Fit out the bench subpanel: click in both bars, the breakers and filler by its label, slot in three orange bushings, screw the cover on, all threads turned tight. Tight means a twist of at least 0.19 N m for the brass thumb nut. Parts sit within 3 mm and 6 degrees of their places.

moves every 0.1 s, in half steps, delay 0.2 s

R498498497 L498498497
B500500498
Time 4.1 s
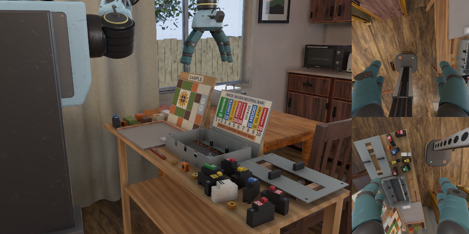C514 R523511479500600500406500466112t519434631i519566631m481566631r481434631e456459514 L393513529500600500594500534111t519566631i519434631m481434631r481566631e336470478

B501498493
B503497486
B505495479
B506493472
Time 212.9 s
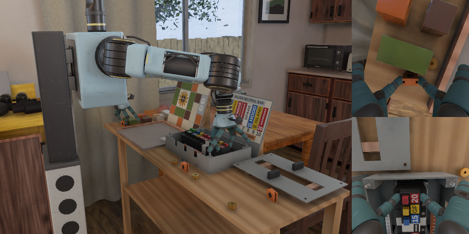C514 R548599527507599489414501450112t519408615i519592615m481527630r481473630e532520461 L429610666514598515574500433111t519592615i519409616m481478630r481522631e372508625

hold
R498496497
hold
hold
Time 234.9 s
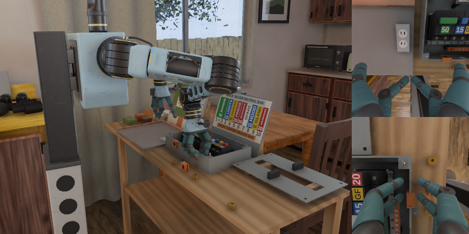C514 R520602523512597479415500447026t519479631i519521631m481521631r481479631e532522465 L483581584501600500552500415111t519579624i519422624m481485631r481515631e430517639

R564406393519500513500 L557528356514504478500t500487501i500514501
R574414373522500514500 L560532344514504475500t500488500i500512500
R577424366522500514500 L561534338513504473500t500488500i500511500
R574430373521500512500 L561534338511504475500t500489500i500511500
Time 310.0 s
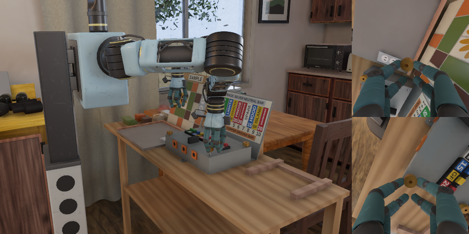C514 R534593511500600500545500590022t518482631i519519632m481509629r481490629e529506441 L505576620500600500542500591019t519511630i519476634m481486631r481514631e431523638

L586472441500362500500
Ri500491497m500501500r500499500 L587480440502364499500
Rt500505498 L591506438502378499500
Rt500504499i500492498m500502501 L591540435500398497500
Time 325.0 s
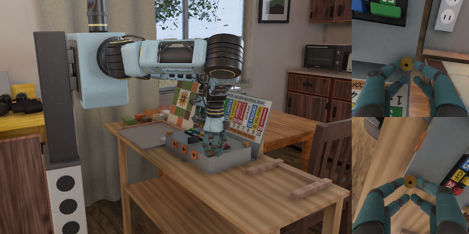C514 R534597511500600500550500587021t519481631i519519631m481508628r481490629e529508442 L533597603500600500438500578019t519511630i519476634m481486631r481514631e459534621

Rt500507498i501488496m500498499r500502499 L498490501500490500500
Rt500506498i501490497m500501500r500499500 L497482502500484500500
Ri501491497 L496474501500480500500
Rt500505499i501492498m500502501r500498501 L496474501500482500500
Rt500506498i501491497r500499500
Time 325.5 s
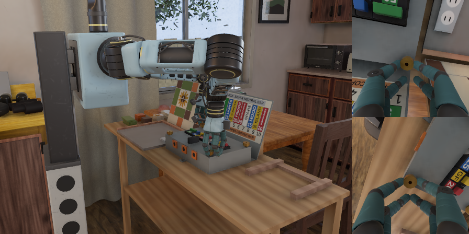C514 R534597511500600500550500587021t519481631i519518631m481507628r481491628e529508442 L533596603500600500433500575019t519511630i519476634m481486631r481514631e458533621

Rt500507498i501489497m500499500r500501500
Ri501489497
Ri501489496
Ri501490497
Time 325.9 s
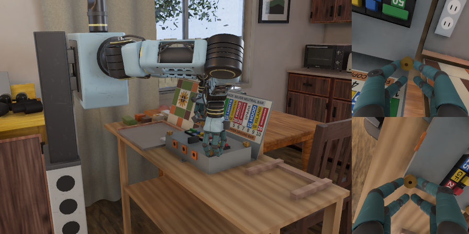C514 R534597511500600500550500587021t519482631i519518631m481508629r481491628e529508442 L533593603500600500429500570019t519511630i519476634m481486631r481514631e458533622

Rt500506498i501490497m500501500r500499500
Ri501491497
Ri502491497
Ri502491497
Rt500508498i502488496m500498499r500502499
Ri502487496m500496499r500503499
Rt500509497i502486495m500496498r500504498
Ri502487495r500503499 L496500501500496500500
Rt500508498i502488496m500499500r500501500 L494506502500488500500
Rt500507498i502489496 L495510503500482500500
Ri502488496 L495514503500476500500
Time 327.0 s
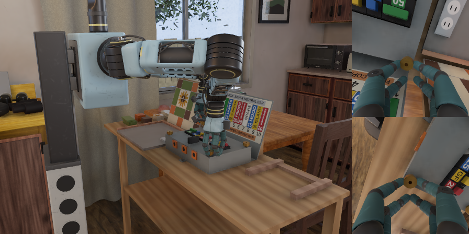C514 R534597511500600500550500587020t519482631i519518631m481506628r481492628e529508442 L533593603500600500428500570019t519511630i519476634m481486631r481514631e458533622

Ri502489497m500500499r500501500 L495514503500480500500
Rt500506498i502490497m500501500r500499500 L496514501
Ri502491497 L496510501
Ri502491497 L497508500
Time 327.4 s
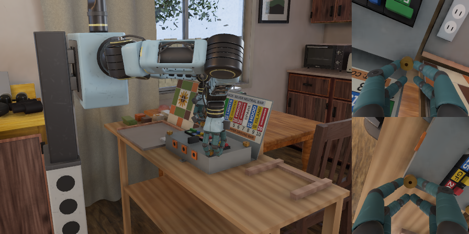C514 R534597511500600500550500587021t519482631i519518631m481507628r481492628e529508442 L532595604500600500421500561019t519511630i519476634m481486631r481514631e458534621

Rt500507498i502489497r500501500
Rt500508498i502487496m500498499r500502499
Ri502486496m500497499r500503499
Ri502487496
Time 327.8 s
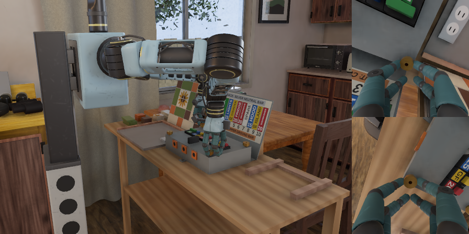C514 R534597511500600500550500587021t519482631i519519631m481507628r481491628e529508442 L532597603500600500420500560019t519511630i519476634m481486631r481514631e458534621

Ri502488496m500499500 L497500500
Rt500507498i502489496r500501500
Ri502490497m500501500r500499500
Rt500506498i502491497m500502500r500498500 Lt500503501i500509498
Rt500505499i502492498m500502501r500498501 Lt500501500i500501500
Ri502491498 Lt500502500i500498500m500498500r500502500
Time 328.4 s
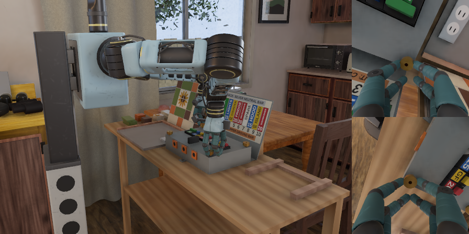C514 R534597511500600500550500587021t518482631i519518631m481507628r481492628e529508442 L532597604500600500420500560019t519511630i519475634m481486631r481514631e458534621

Rt500507498i502488497m500498500r500502500 Lt500502499i500495500m500495500r500505500
Ri502488496 Lt500510500i500492498m500489500r500511500
Ri502490496m500499499r500501499 Lt500513500i500494497m500489500r500511500
Rt500506498i502492497m500502500r500498500 Li500499498
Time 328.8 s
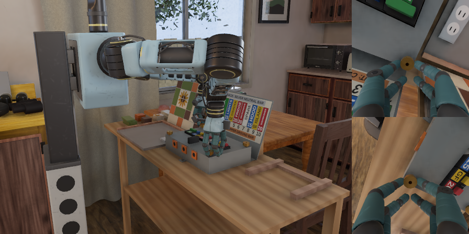C514 R534597511500600500550500587021t518481631i519518632m481508629r481490629e529508442 L532597604500600500420500560024t519514630i519474634m481485631r481516631e458535621

Rt500505499i503493498m500503501r500497501 Lt500505500i500503498
Ri503493498r500497501 Li500504499
Rt500506498i503490497m500499500r500501500
Rt500507498i503489497m500498499
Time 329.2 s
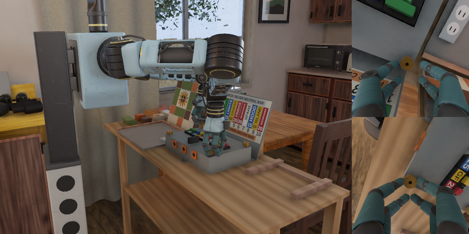C514 R534597511500600500550500587021t518481631i519519631m481509629r481489629e529508442 L532597604500600500420500560038t519526631i519472631m481474631r481526631e458535621

Ri503490497
Rt500506498i503490497 Li500501500
Ri503490497m500501500
Ri503491497r500499500
Ri503491497
Ri503490497m500499500r500500499
R497502500500504500500t500503499i501495499m500499500r500501500 L499500498500502500500t500498500i500504499m500504499r500496499
R496502498500510500500t500500501i500500501 L500500500500510500500t500495499i500509498m500509498r500490498
R496502498500516500500t500498500i500502500m500503500r500498500 L502500499500516500500t500499500i500504499m500504499r500496499
R496502498500518500500t500496500i500504500m500505501r500495501 L502498499500518500500i500499500m500498500r500502500
